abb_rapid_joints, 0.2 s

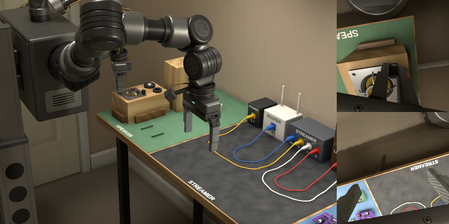R joints 19 129 -28 112 -71 32 101, 260 -626 1072, 0 0 -100, 0 100 0, 110. L joints 111 10 -111 133 -64 5 -168, 361 95 913, 0 0 -100, 31 95 0, 14. Torso joints 685. Camera -460 -1711 1782, 45 78 -44, 87 -50 0
T_ROB_R: MoveAbsJ [18.5,129.0,-28.0,111.7,-70.7,32.1,101.3], vmax, fine, tool0;
T_ROB_R: g_MoveTo 110.0;
T_ROB_L: MoveAbsJ [111.5,10.0,-110.7,132.8,-63.7,4.8,-168.0], vmax, fine, tool0;
T_ROB_L: g_MoveTo 14.2;
Set_torso [685.3];

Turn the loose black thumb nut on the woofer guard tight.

T_ROB_L: MoveAbsJ [111.3,10.0,-110.6,132.7,-63.9,4.8,-160.0], vmax, fine, tool0;
T_ROB_L: g_MoveTo 29.2;
